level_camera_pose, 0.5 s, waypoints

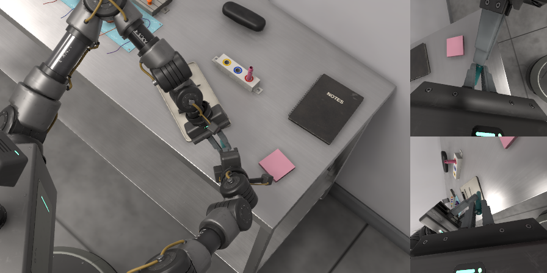R 128 1362 715, -7 59 81, 18 80 -57, 14. L 121 1377 747, 52 81 -28, -83 41 -38, 14. Camera 2326, 4 87 49, 100 -5 0
R532840429493559581518580443014 L530844437552581472417541462014

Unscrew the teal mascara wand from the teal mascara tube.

R532840429493559580507581441024 L530844437552581472417541463000
